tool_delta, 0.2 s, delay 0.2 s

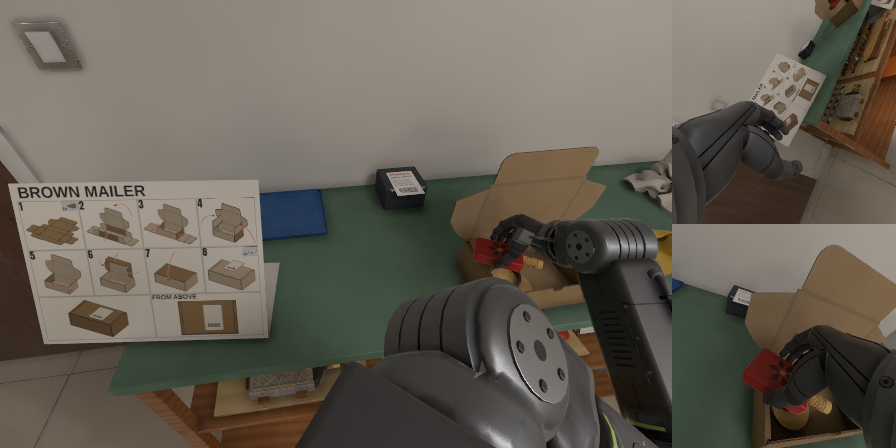R 307 417 402, -26 94 23, 29 -15 95, 50, tips 12 5 105, 17 68 105, 3 67 106, -10 66 102, -23 70 92. L -453 323 -80, -8 94 33, -38 27 -88, 40, tips 12 -13 104, 17 -66 105, 3 -66 106, -11 -66 102, -23 -68 92. Base. Head -57 41. Camera 554, 0 66 75, 100 0 0

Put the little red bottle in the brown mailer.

R404573481477488570485t502519498i500491499m500493499r500497500l500500500 L500500500500500500501t500499500i500500500m500500500r500500500l500500500
